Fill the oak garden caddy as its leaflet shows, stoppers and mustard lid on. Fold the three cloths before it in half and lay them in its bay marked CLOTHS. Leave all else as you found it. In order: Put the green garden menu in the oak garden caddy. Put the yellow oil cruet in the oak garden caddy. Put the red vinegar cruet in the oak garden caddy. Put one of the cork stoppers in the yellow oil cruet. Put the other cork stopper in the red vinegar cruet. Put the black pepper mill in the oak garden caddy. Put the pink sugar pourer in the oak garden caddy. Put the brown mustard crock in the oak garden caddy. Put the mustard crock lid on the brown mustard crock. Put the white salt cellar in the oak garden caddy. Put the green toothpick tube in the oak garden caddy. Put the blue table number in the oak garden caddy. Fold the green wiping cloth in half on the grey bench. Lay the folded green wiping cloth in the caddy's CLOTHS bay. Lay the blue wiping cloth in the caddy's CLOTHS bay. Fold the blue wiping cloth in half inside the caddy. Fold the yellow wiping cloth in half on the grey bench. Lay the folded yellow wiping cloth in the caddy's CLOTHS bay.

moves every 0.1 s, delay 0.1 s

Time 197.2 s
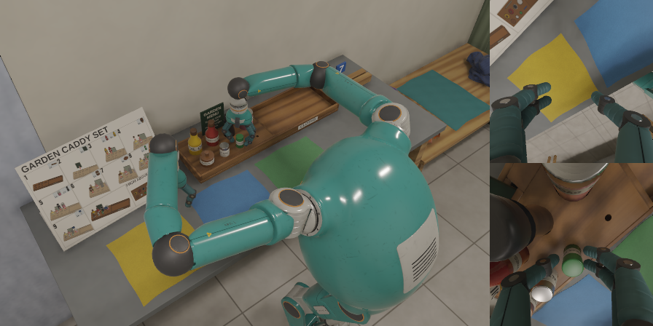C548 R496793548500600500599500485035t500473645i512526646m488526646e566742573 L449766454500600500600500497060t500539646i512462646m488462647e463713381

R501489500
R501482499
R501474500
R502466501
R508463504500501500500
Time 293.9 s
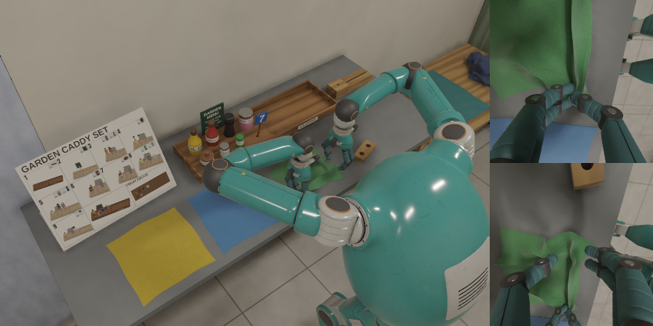C548 R580796524500600500570500428040t500471646i512528647m488528647e641738566 L544805496500600500557500418000t500506645i512497648m488497646e483736454

R500501500
R500502501
R501503501500501500500
R502504501500502500500e501498500
R502505501500502500500
R501505501500502500500
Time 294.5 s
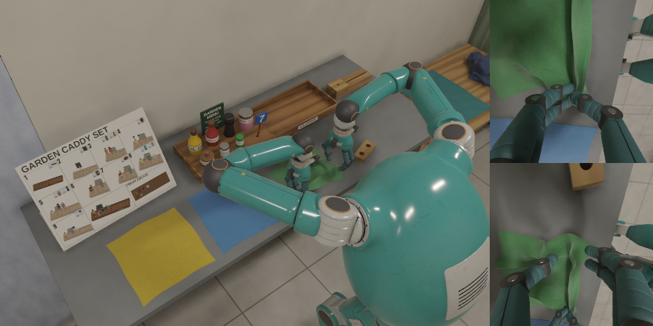C548 R580798524500600500568500427040t500471646i512528647m488528647e642738566 L544806496500600500557500418000t500506645i512497648m488497646e483736454

R501505501500502500500
R501506501500502500500
R501506501500502500500
R502506501500502500500
R502505501500502500500
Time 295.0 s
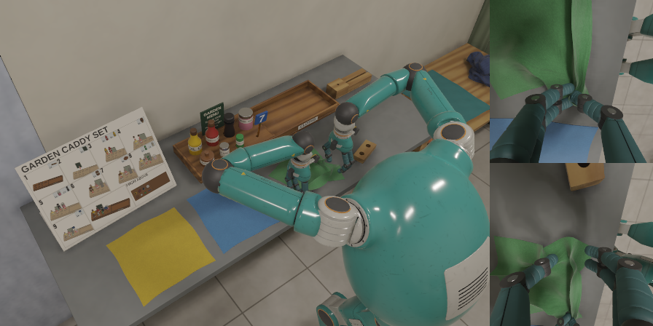C548 R581801525500600500565500424040t500471646i512528647m488528647e643739566 L544805496500600500557500418000t500506645i512497648m488497646e483736454

R501505501500502500500
R501506501500502500500
R501506501500502500500
R501505501500502500500
R501505501500502500500
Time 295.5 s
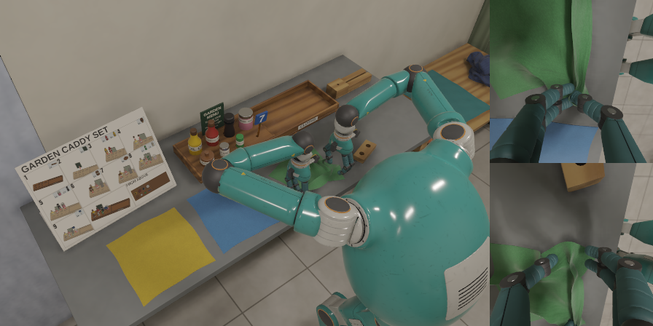C548 R582804525500600500562500422040t500471646i512528647m488528647e644741566 L544805496500600500557500418000t500506645i512497648m488497646e483736454

R501505501500502500500
R501505501500502500500
R501504501
R501502500500501500500
hold
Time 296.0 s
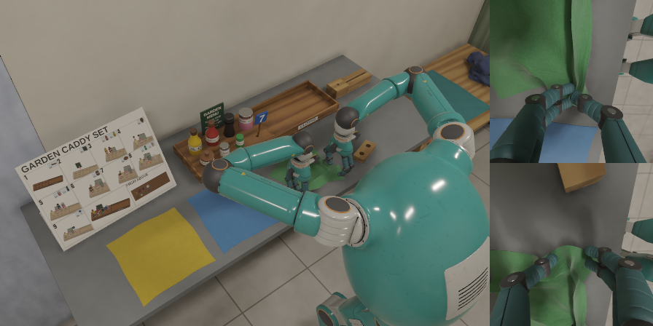C548 R582806526500600500560500420040t500471646i512528647m488528647e645742566 L544805496500600500557500418000t500506645i512497648m488497646e483736454

hold
Rt500502500i500498500m500498500
Rt500505500i500495500m500494500
Rt500505500
Rt500505500i500495500m500494500
Rt500505500i500495500m500494500
Rt500505500i500495500m500494500
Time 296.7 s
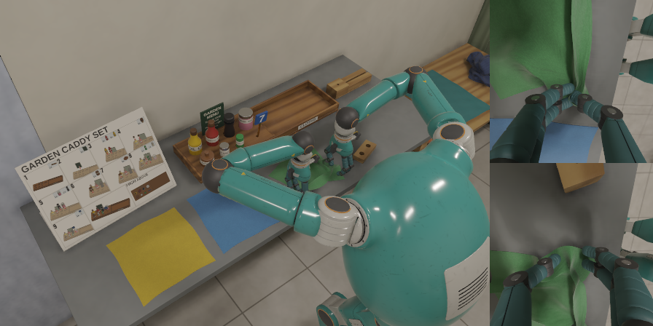C548 R582806526500600500560500420029t500476646i512523647m488522647e645742566 L544805496500600500557500418000t500506645i512497648m488497646e483736454

Rt500505500i500495500m500494500
Rt500505500i500495500m500494500
Rt500505500i500495500m500494500
Rt500505500i500495500m500494500
Rt500505500i500495500m500494500
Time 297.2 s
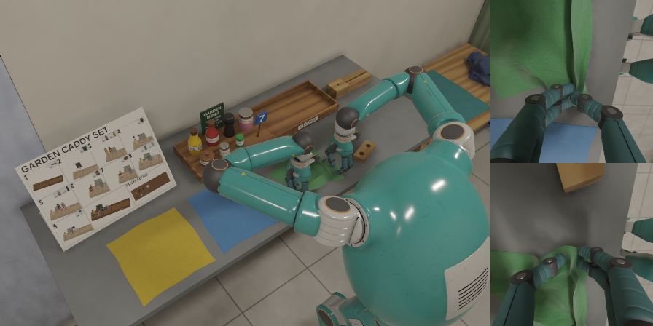C548 R582806526500600500560500420013t500484646i512516647m488513647e645742566 L544805496500600500557500418000t500506645i512497648m488497646e483736454

Rt500505500i500495500m500494500
Rt500505500i500495500m500494500
Rt500505500i500495500m500494500
Rt500505500i500495500m500494500
Rt500506500i500495500m500493499
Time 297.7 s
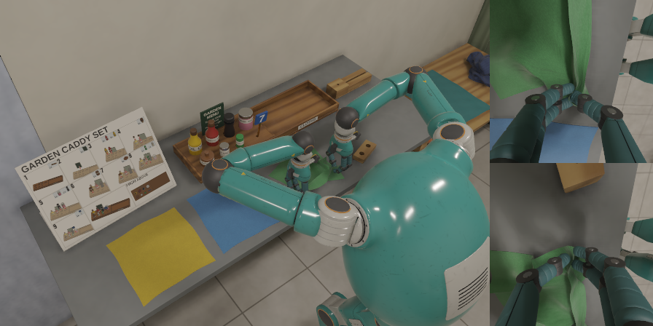C548 R582806526500600500560500420000t500490646i512509647m488506648e645742566 L544805496500600500557500418000t500506645i512497648m488497646e483736454

Rt500506500i500494500
Rt500503499i500494500
Rt500505498i500496499
Rt500518491i500487494m500485493
Rt500529483i500479488m500477487
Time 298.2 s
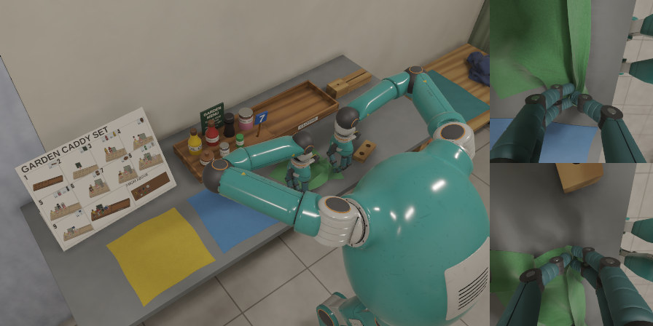C548 R582806526500600500560500420000t500492647i512506648m488505648e644742566 L544805496500600500557500418000t500506645i512497648m488497646e483736454

Rt500534477i500475485m500471483
hold
hold
R500498501 L499497501
R499494503 L498494502
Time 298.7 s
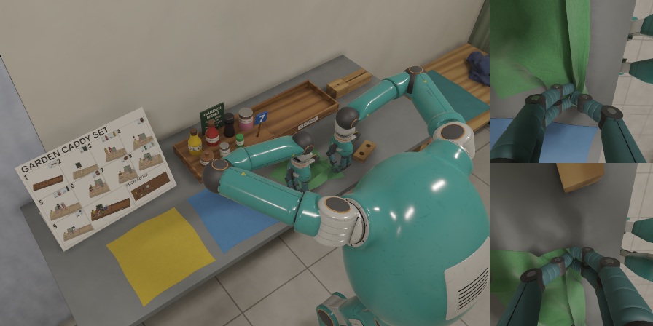C548 R582805526500600500560500420000t500493646i512505647m488505648e645742566 L544805496500600500557500418000t500506645i512497648m488497646e483736454

R497488505 L496488505
R496483506500501500500 L495483507
R495477508 L494478510
R495474510500501500500 L493475511
R495472511 L492474511
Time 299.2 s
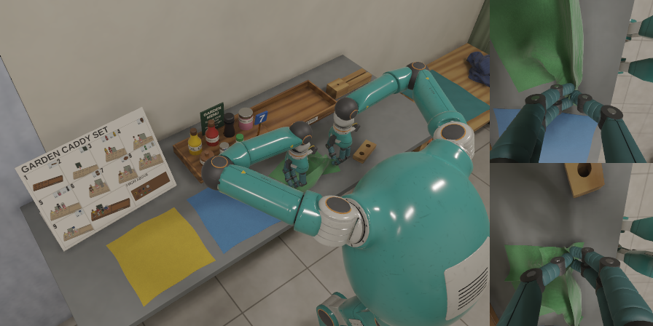C548 R580795529500600500559500419000t500493646i512505647m488505648e645737566 L541795500500600500557500418000t500506645i512497648m488497646e483730454

R494473511500501500500 L491474512
R493474512500502500500 L491474513
R492475513 L490475514e502485500
R491475515500501500500 L489477515e503486501
R490477516 L489478516
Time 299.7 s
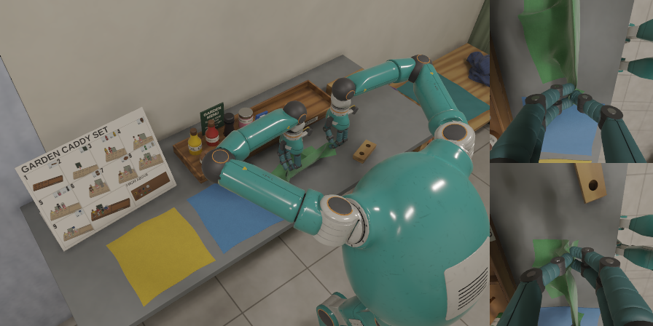C548 R576781536500600500557500418000t500493646i512505647m488505648e645729566 L536782507500600500557500418000t500506645i512497648m488497646e484723454

R489479518 L488479518501500500500
R488481519 L487481519
R487482520 L486482520
R486484521 L486483520
R485484521 L486484521
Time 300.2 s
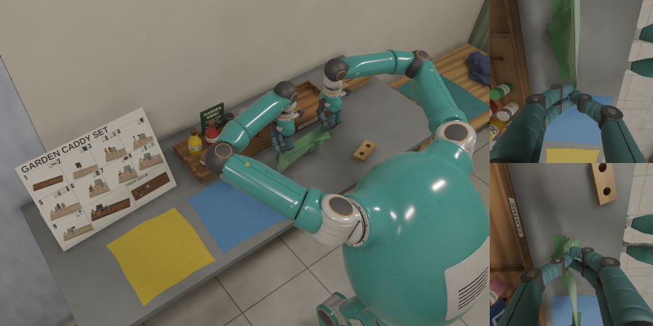C548 R570771546500600499557500418000t500493646i512505647m488505648e641725565 L529771518500600500557500418000t500506645i512497648m488497646e486720456

R485484522 L485485521
R486485522 L485485521
R486485521 L485485521
R486485521 L485484522
R486485521 L486485521
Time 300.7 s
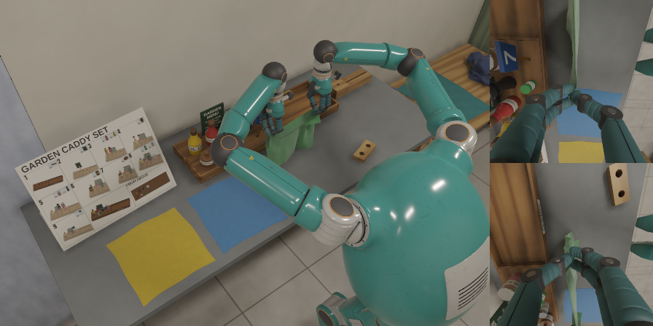C548 R562762558500600499557499418000t500493646i512505646m488505648e634722563 L521763529501600500557500418000t500506645i512497648m488497646e490717462

R488488520 L487487518
R490489516 L489489515
R493493511 L493492511
R496495507 L495495506
R498498503
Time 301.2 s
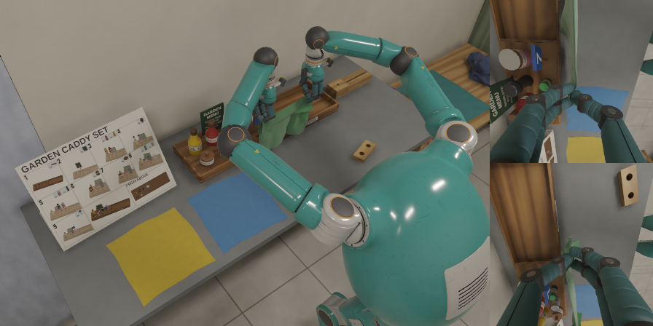C548 R557757565500600499557499418000t500493646i512505646m488505648e629719561 L516758537500600500557500418000t500506645i512497648m488497646e494715467

L499500501
hold
L500500500
hold
hold
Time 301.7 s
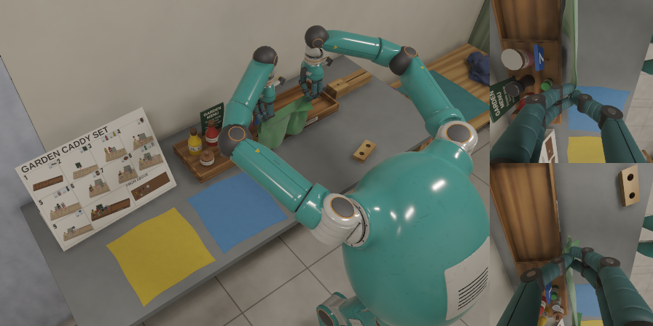C548 R557757565500600499557500418000t500493646i512505646m488505648e628719561 L516758537500600500557500418000t500506645i512497648m488497646e494715467

hold
hold
hold
hold
hold
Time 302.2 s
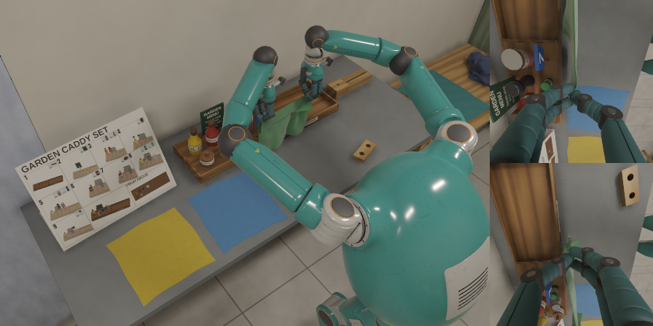C548 R557757565500600499557500418000t500493646i512505646m488505648e628719561 L516758537500600500557500418000t500506645i512497648m488497646e494715467

hold
hold
hold
hold
hold
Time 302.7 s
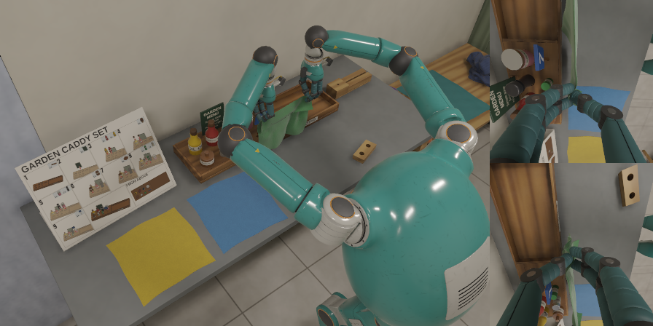C548 R557757565500600499557500418000t500493646i512505646m488505648e628719561 L516758537500600500557500418000t500506645i512497648m488497646e494715467

hold
Re501493499 L500500500500499500500
R500500500501498500500
R501499500501496500500e503493499 L500500499500498500500
R501499499500494500500e503493499 L501500499500497500500
R502499499500493500500 L501500499500496500500e500496498
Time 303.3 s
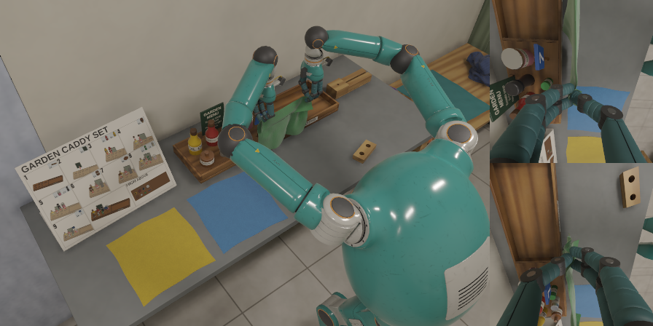C548 R557757565500600500560500420000t500493646i512505646m488505648e629716560 L516758537500600500559500419000t500506645i512497648m488497646e494715467

R502500499500491500500 L501499498500495500500
R501499499500490500500 L501498498500494500500
R501500499500490500500 L501501498499493500500
R501499499500491500500 L501500498500493500500
R502499499500491500500 L501499498500494500500
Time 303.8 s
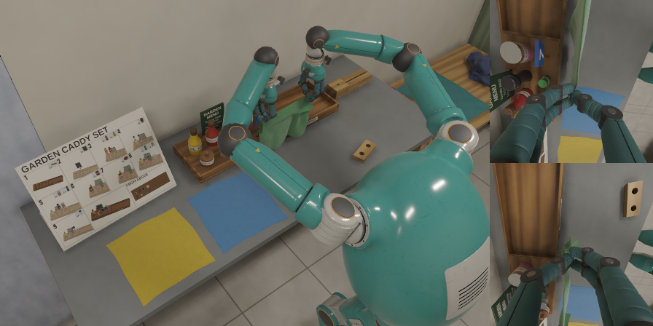C548 R558757565500600500573500432000t500494646i512505646m488505648e630716560 L516758536500600500567500426000t500506645i512496648m488497646e494714466

R502499498500492500500 L501499498500495500500
R501499499500493500500 L501500499500496500500
R501500500500495500500
R500500500500497500500 L500500500500499500500
R500500500t500532479 L500499500500499500500
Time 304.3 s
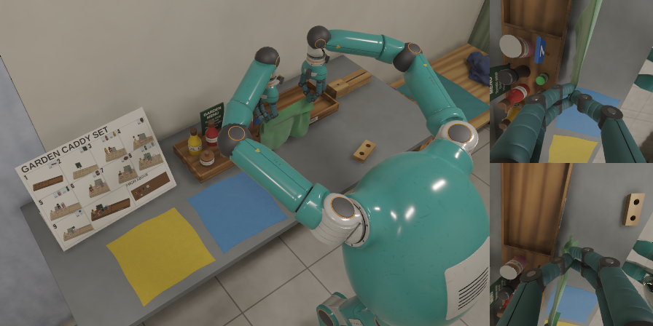C548 R558756564500600500581500441000t500494646i512504646m488505648e631716561 L517757535500600500572500431000t500506645i512496648m488497646e494714466

hold
L500500500
hold
hold
hold
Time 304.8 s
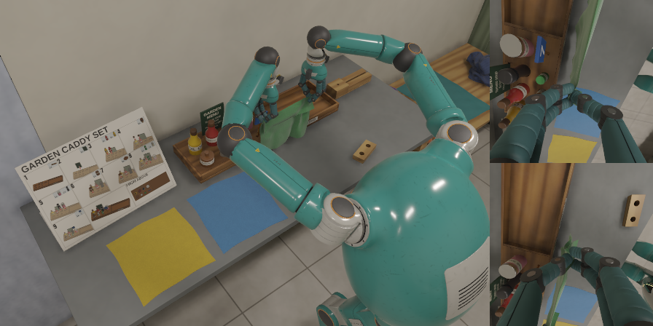C548 R558756564500600500581500442000t500494646i512504646m488505648e631716561 L517757535500600500573500432000t500506645i512496648m488497646e494714466

hold
hold
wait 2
R501502499 L500502499
R502504498500499500500 L501504498
R503508497500498500500 L502508496
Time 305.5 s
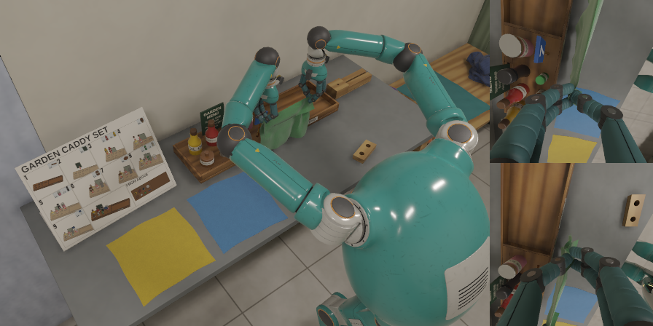C548 R559757564500600500581500442000t500494646i512504646m488505648e631716561 L517758535500600500573500431000t500506645i512496648m488497646e493714465

R505512495500498500500 L503512495
R507515493499498500500 L505516493
R508516491499498500500 L506517490
R508516489 L507516488
R509515488500499500500 L508515488
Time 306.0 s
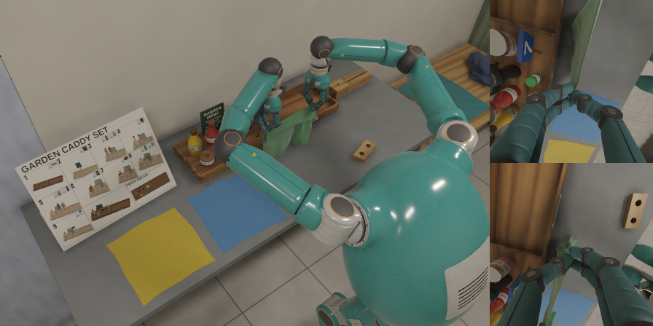C548 R562765559500600500583500445000t500494646i512504646m488505648e635720563 L520766530500600500573500431000t500506645i512496648m488497646e490718462

R510515488 L509515487
R509514487 L509515487
R509514487 L508514487
R510514487 L508514487
R510514487 L509515486
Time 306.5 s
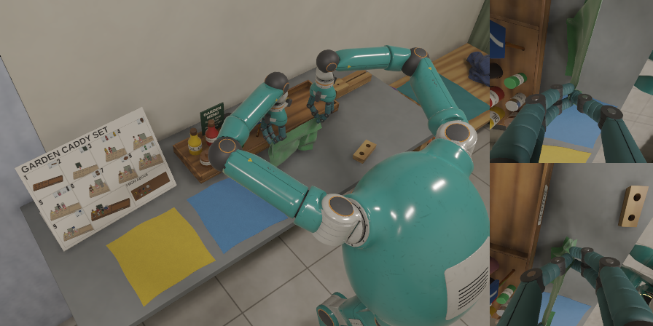C548 R567773552500600500584500445000t500494646i512504646m488505648e640723564 L525774524500600500573500431000t500506645i512496648m488497646e487721459

R510514487 L509514486
R509514487 L509514487
R509514487 L508514487
R510514486 L508515487e497504496
R510514486 L509515487e498502497
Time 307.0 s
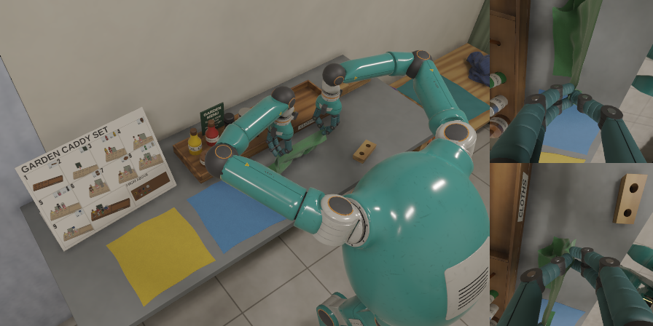C548 R572781545500600500584500445000t500494646i512504646m488505648e644727565 L530782516500600500573500431000t500506645i512496648m488497646e485724456

R509514487 L509514486
R509514487 L509514486
R509514487 L509514487
R510514487 L509514487
R509512489 L508512488
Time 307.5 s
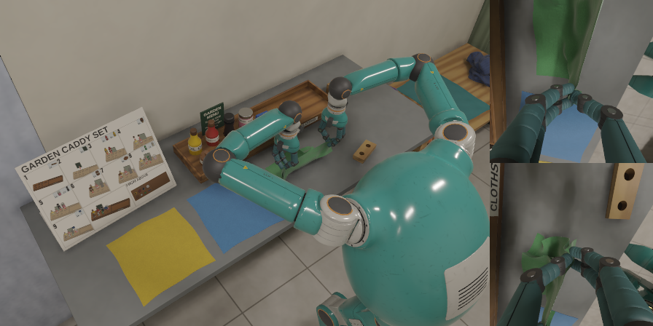C548 R577788538500600500584500445000t500494646i512504646m488505648e646730566 L535789509500600500573500431000t500506645i512496648m488497646e484726455

R507510491 L506510490
R504507494 L504507494
R503504496 L502505496
R502502498
L500501499
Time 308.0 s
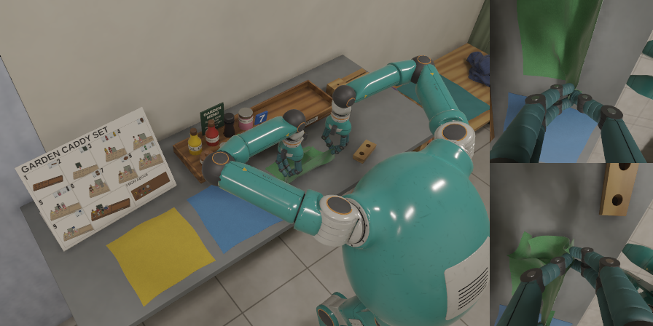C548 R579792535500600500584500445000t500494646i512504646m488505648e647732566 L537793506500600500573500431000t500506645i512496648m488497646e483728454

R500500500
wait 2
R500501501 L500501500
R500503501 L499503501
R499506502499500500500 L498506502499500500500
R498509503 L497509503
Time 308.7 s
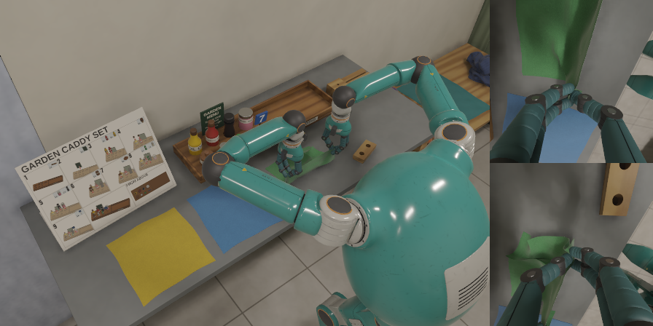C548 R579793535500600500584500445000t500494646i512504646m488505648e647733566 L537794506500600500573500431000t500506645i512496648m488497646e483729454

R496511506500501500500 L496511505500501500500
R495512508500503500500 L495511507500502500500
R494512508500504500500 L494511508500502500500
R494511509500504500500 L493512509500502500500
R494511509500503500500 L493512509500503500500
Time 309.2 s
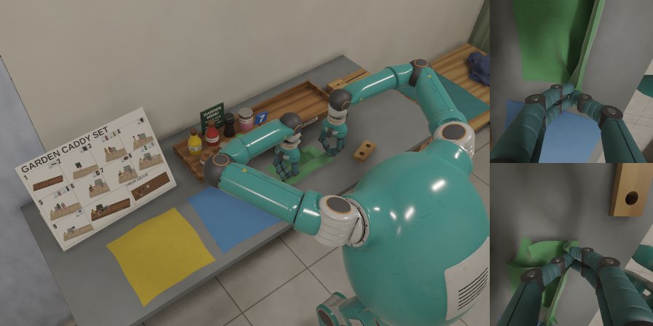C548 R576798539500600500581499442000t500494646i512504646m488505648e645736566 L535799510500600499571499430000t500506645i512496648m488497646e484733456

R495511509500503500500 L494511509
R495511508500503500500 L495510508500502500500
R496509507500503500500 L495509506500502500500
R497506505 L496507504
R498506503500501500500 L497506502
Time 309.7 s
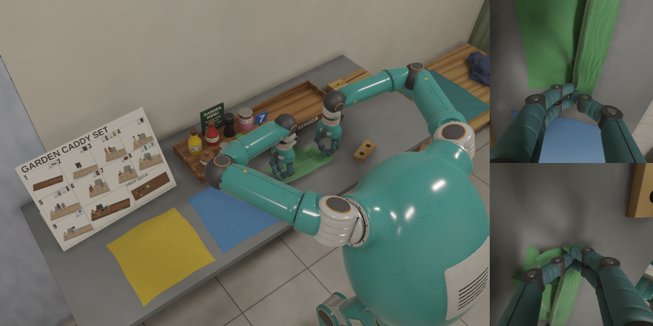C548 R574803543500600499578499437000t500494646i512504646m488505648e644739566 L532804514501600499568499427000t500506645i512497647m488497646e484735457

Re500498500 L498505501
hold
hold
hold
hold
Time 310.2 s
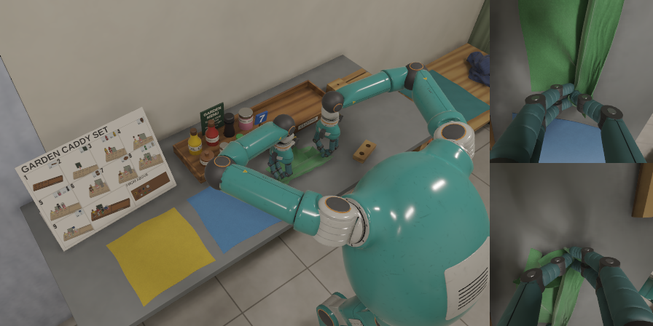C548 R573804543500600499578499437000t500494646i512504646m488505648e644738566 L531806514501600499568499427000t500506645i512497648m488497646e484736457

hold
R502500499 L501500498
R503500497500501500500 L502500496501501501500
R505501495501502500500 L504500494
R506501492501503500500 L506500491
R508501490500504500500 L507500489
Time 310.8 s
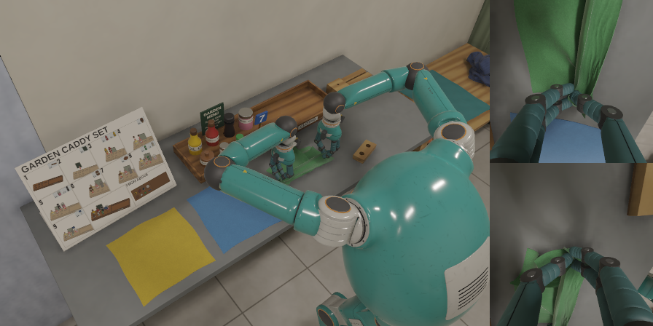C548 R575804541500600500576500435000t500494646i512504646m488505648e645738566 L533805512500600500568500426000t500506645i512497648m488497646e484736457

R509500489500504500500 L507500488
R509500489500504500500 L508500487500501500500
R509500488500504500500 L508500486
R509500488500504500500 L508500486
R509500488500504500500 L508500487e499496498
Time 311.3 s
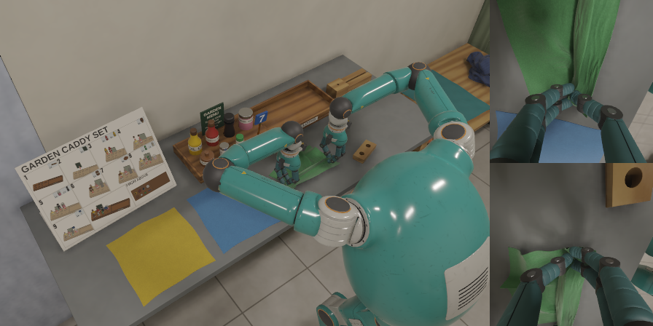C548 R579804535499600501571501430000t500494646i512505646m488504648e646739566 L537805506500600501567501426000t500506645i512497648m488497646e483736455

R509500489500505500500 L508500487500501500500
R509500489500505499500 L508500487
R510501488499504499500 L508500487499501500500
R510501488499504500500 L507500487
R509500489500504500500 L508500487
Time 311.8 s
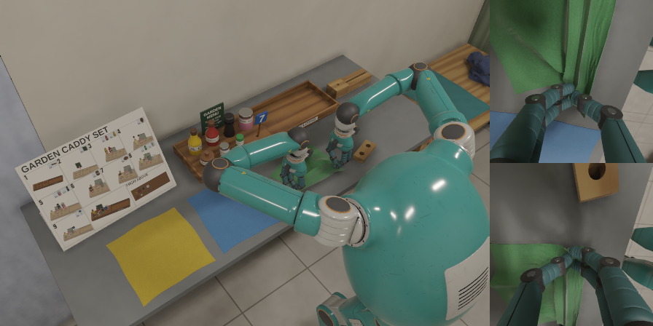C548 R583804528499600500565500424000t500494646i512505646m488504648e648739566 L542805500500600501566500425000t500506645i512497648m488497646e483735454

R508499489500504499500 L508500487500501501500
R508499489500504499500 L507500488
R507499491500504500500 L505500489
R505500494 L504500492
R503500497500502500500 L502500495
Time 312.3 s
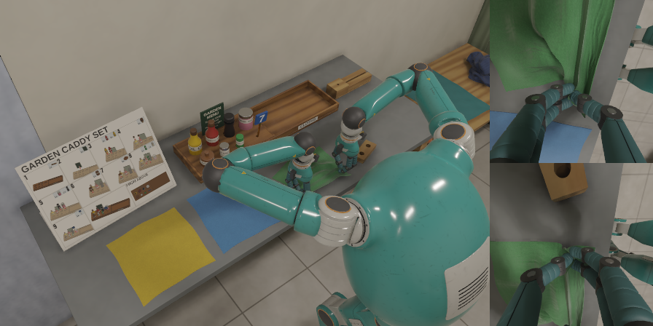C548 R587804523499600500560501420000t500494646i512505646m488504648e648739566 L545805495499600501565501424000t500506645i512497648m488497646e483735455

hold
L500500497
hold
hold
hold
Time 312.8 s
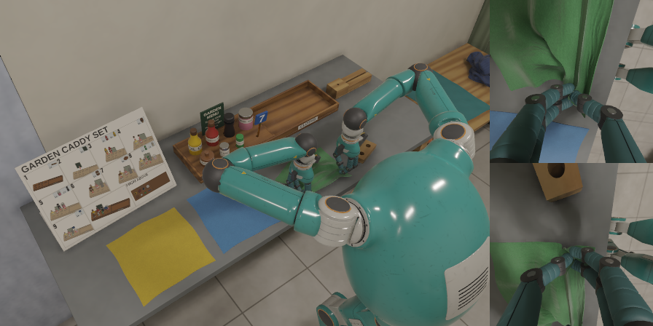C548 R587804523500600500560501420000t500494646i512505646m488504648e648739566 L546805494500600501565501424000t500506645i512497648m488497646e483735455

L500500500500500500500
hold
hold
hold
L500500500
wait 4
Lt500474483i500522486m500518489
Lt500489493i500507494m500505496
Lt500506499i500492498m500491500
Lt500512501i500488500m500487501
Lt500514501i500487500m500486501
Lt500511501m500491501
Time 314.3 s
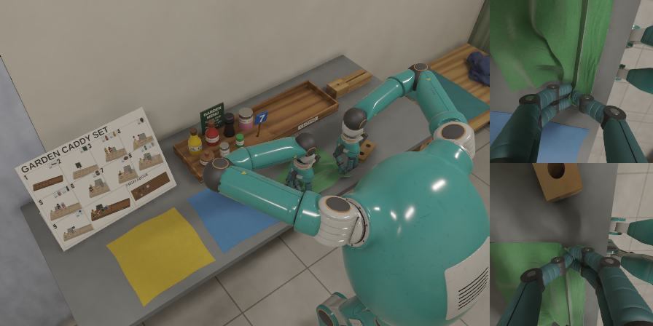C548 R587804523500600500559501420000t500494646i512505646m488504648e648739566 L546805494499600501565501424007t500513645i512489646m488488646e483735455

Lt500504500i500496500m500497500
Lt500499500
L500498499t500498500i500501500m500501500
L499496498
L497491500499501500500
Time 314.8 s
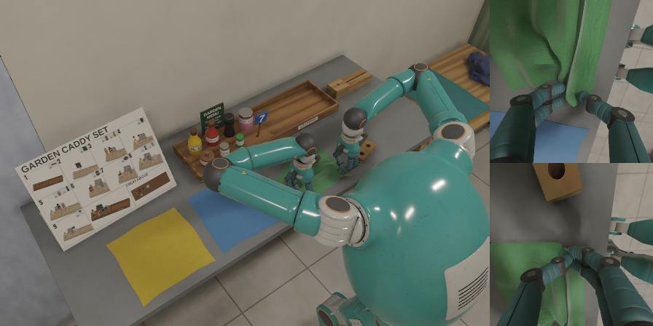C548 R587804523500600500559501420000t500494646i512505646m488504648e648739566 L546805494499600501565501424018t500518645i512483646m488483646e483735454

L495485502
L492484508499499499500
L488487514499498499500
L484491519500497500500
L483495521500497500500
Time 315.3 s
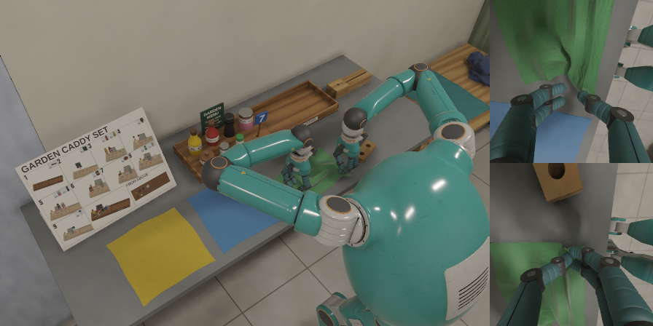C548 R587804523500600500559501420000t500494646i512505646m488504648e648739566 L541798498500600499566499425017t500518645i512483646m488483646e482731453

L483497522500497500500
L484498522
L484498522500498500500
L484498522500497500500
L483498522501497501500e503497505
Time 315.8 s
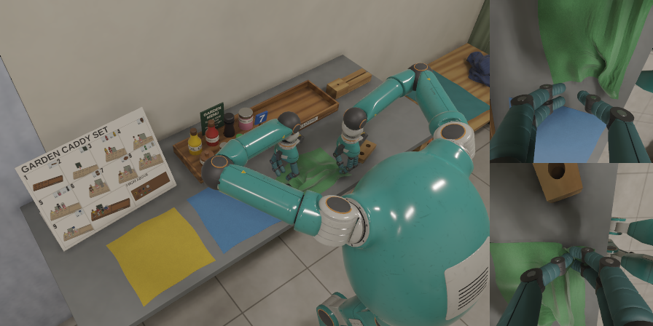C548 R587804523500600500559501420000t500494646i512505646m488504648e648739566 L532796510501600499570499428017t500518645i512483646m488483646e483731454

L483498522501497501500e504496507
L484497522
L484498521500498500500
L485497520500497500500
L486499518
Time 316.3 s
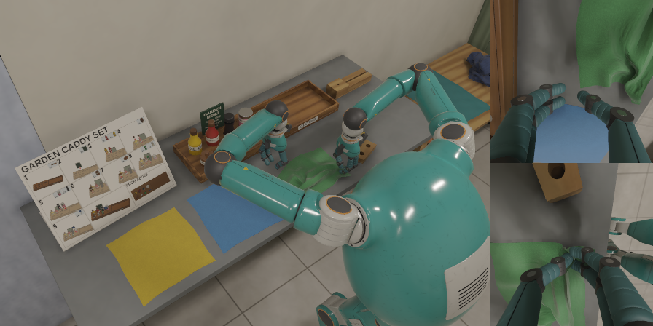C548 R587804523500600500559501420000t500494646i512505646m488504648e648739566 L523795522500600499573499432017t500518645i512483646m488483646e485731458

L489499514501498500500
L493499509
L497499504
hold
hold
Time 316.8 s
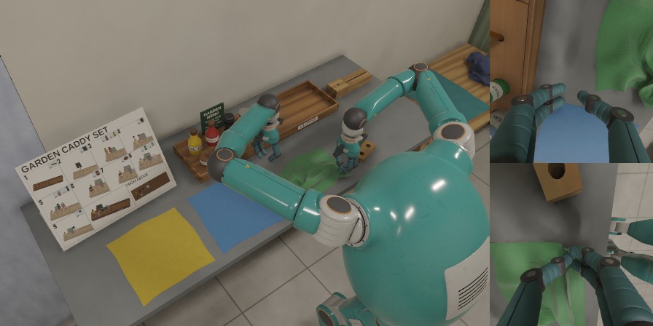C548 R587804523500600500559501420000t500494646i512505646m488504648e648739566 L519795527500600500575500434017t500518645i512483646m488483646e486731460

L500500500t500503500i500502500
Lt500521500i500509500m500509500
Lt500528502i500508500
Lt500524502
Lt500514502
Lt500510501
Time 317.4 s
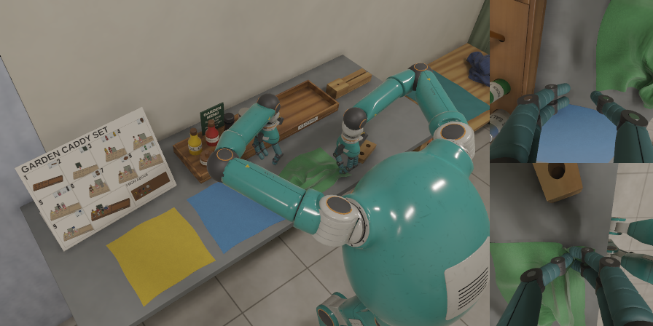C548 R587804523500600500559501420000t500494646i512505646m488504648e648739566 L519795527500600500575500434035t500544647i512491646m488491647e486731460

Lt500509501
Lt500509500
Lt500508500
Lt500508500
Lt500507500
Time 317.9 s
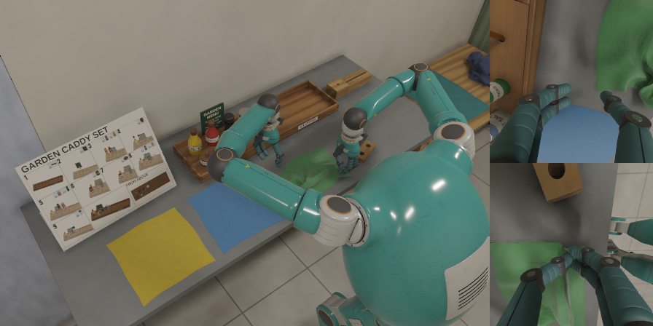C548 R587804523500600500559501420000t500494646i512505646m488504648e648739566 L519795527500600500575500434046t500555648i512492646m488492646e486731460

Lt500507500
Lt500507499
Lt500508499
L500502500t500508498
L500504500t500508498
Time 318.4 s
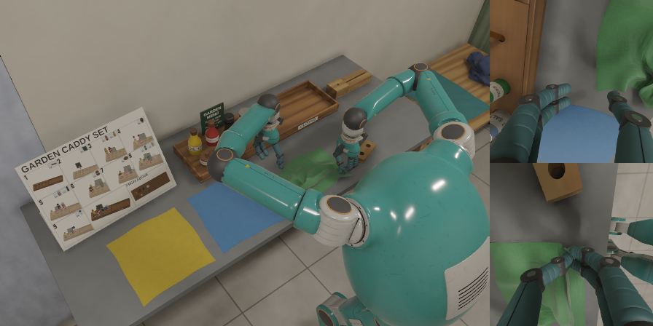C548 R587804523500600500559501420000t500494646i512505646m488504648e648739566 L519795527500600500575500434059t500568648i512492646m488492646e486731460

L500509501t500508498
L500512501t500506498
L500516501
L500517501
L500516500500499500500
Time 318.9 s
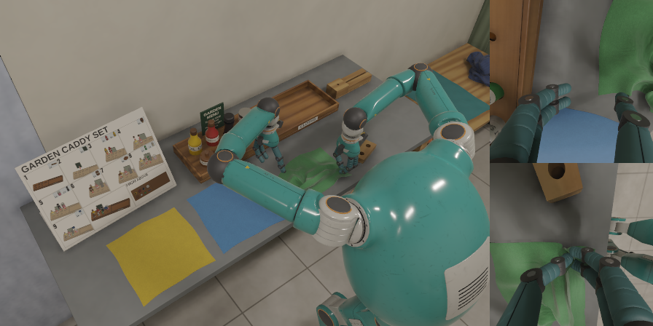C548 R587804523500600500559501420000t500494646i512505646m488504648e648739566 L519801527500600500575500434068t500577645i512492646m488492646e486735461

L500514500
L500510500
L500505501
L500502501
hold
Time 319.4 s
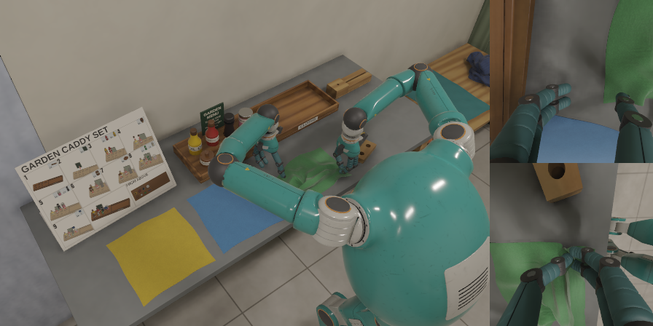C548 R587804523500600500559501420000t500494646i512505646m488504648e648739566 L519806527500600500575500434068t500577645i512492646m488492646e487737461

hold
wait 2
L500501500
L499502500
L499503500
L500503500
